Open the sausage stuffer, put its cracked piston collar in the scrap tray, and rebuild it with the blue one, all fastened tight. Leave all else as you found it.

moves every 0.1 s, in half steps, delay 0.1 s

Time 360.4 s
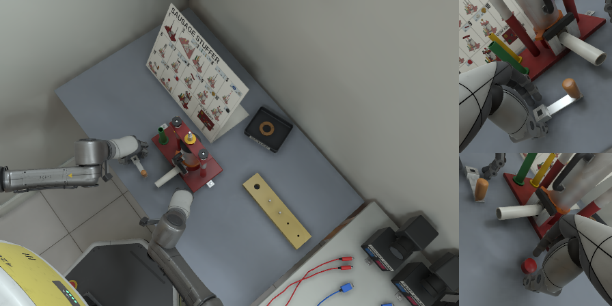C571 R479830311500600500526500597022t514524634i516578636m507547580r489544571e515751214 L438829353500600499418500443038t514476634i525422635m507422635r489457571e338754308

hold
hold
Rt500501500i500497500 Lt500497500i500501500m500502500
R500502497t501504500i500494500 Lt501494500i500504500m500505500
L499498498
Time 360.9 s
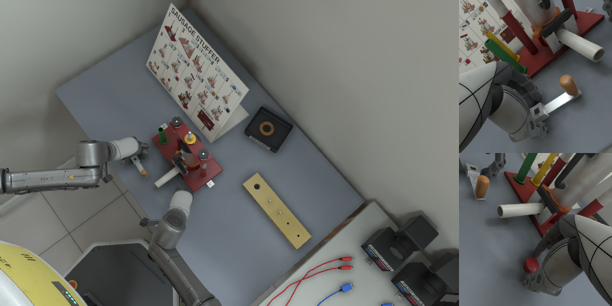C571 R479831311500600500526500597021t514525634i516577636m507547580r489544571e514751214 L438831352500600500417501444036t514475634i525423635m507423635r489457571e339755307

Rt500504500i500493499 Lt501495500i500504500m500505500
Rt501503500i501492499 Lt501495500i500504500m500505500
Rt501503500 Li500504500m500505500
Rt500503500 Lt501496500i500504500m500505500
Rt501504500i500496500 Lt500500499i500504500m500501500
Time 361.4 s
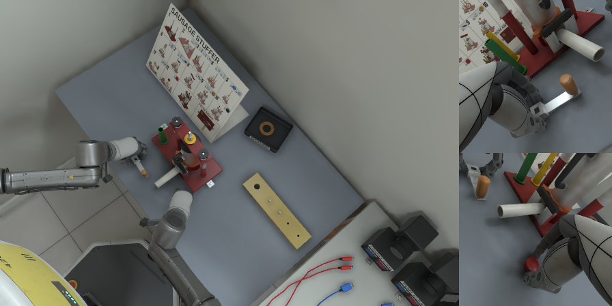C571 R479831311500600500526500597013t515530634i517570635m507547580r489544571e514752214 L438831352501600500417501444022t515468635i525429635m507431636r489457571e339755307

Ri500496500 Li500504500
Rt499500500i500499500 Li500502500m500499499
Rt501512497i502487496m500500499r500500499 Lt501485496i499504498m499507497r500500499
Rt502525491i504475490m500500497r500500497 Lt503472491i499510496m499513495r500500497
R500500497t504534486i506467485m500500496 L500496497t504464485i498515494m499518492
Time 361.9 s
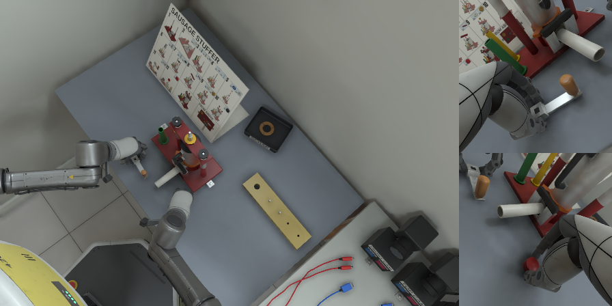C571 R479831311500600500526500597009t515532634i517568635m507547579r489544571e514752214 L438831352501600500417501444019t516467634i525432635m507432635r489457571e339755307

R500486497t504533486i506470486r500500497 L500484497t504466486i498516494m499517493r500500497
R500472497t504533486i506469486m500500497r500500497e517490504 L499470498t503467486r500500497
R500464497t503533486m500500497r500500497 L499464498t503467486m499517492r500500497
R499464498t503532487m500500497r500500497 L499464498t503467486r500500497
R499476498t503532486m500500497r500501497 L502476499t503467486r500499497
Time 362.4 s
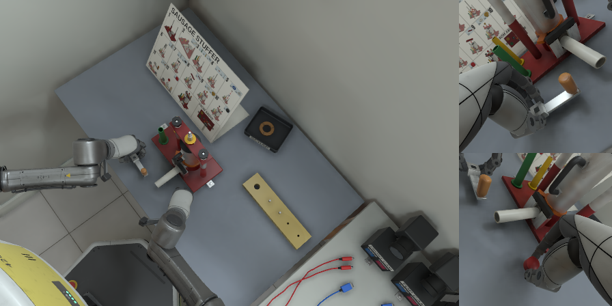C571 R479826311500600500526500596007t516534634i517567635m507547574r489544566e517750214 L438825352501600500417501444017t516465634i525432635m506432635r489456566e337754308

Rt503533486m500500497r500501497 Lt503467486r500499497
Rt503533486m500500497r500501497 Lt503467486r500499497
Rt503532486m500500497 Lt503467486
Rt503532486m500501497r500501498 Lt503467486r500499498
Rt503532486 Lt503467486
Rt503532486r500501499 L502492499t503467486r500498499
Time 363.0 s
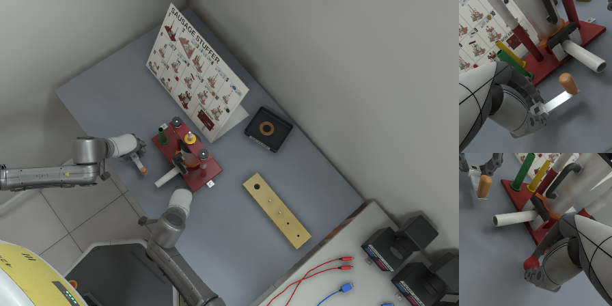C571 R479824311500600500526500596007t516534634i517567635m507547569r489545561e518749214 L438823352500600500417500444017t516466634i525432635m506432635r489455561e336753309

Rt503532486m500501499 L506480498t503467486
Rt503532486 L513460497500498500500t503467486
Rt503532486 L520440499t503467486e507494523
Rt503532486 L527422498500496500500t503467486e510492531
Rt503532486 L533410498t503467486
